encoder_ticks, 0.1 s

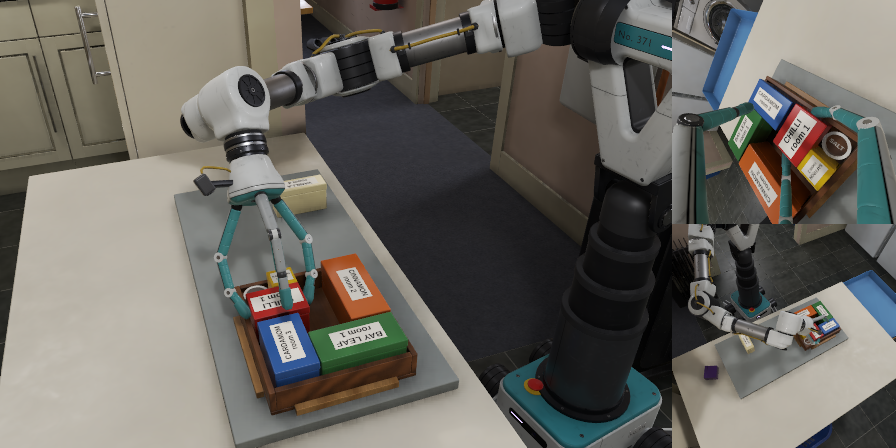R joints 72 37 -62 71 -79 71 -55, 682 -35 90, 11 65 -75, -13 -74 -66, 95, tips 0 -59 199, 43 30 200, -43 29 199. Torso joints 293. Base. Camera 920 570 645, -40 -73 -55, -88 48 -1
2868,2470,1338,2861,1152,2854,1424,95,0,-59,199,43,30,200,-43,29,199,293,0,0,2048

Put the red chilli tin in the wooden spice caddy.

2867,2471,1337,2860,1151,2854,1423,94,0,-63,199,38,32,199,-39,32,199,292,0,0,2048
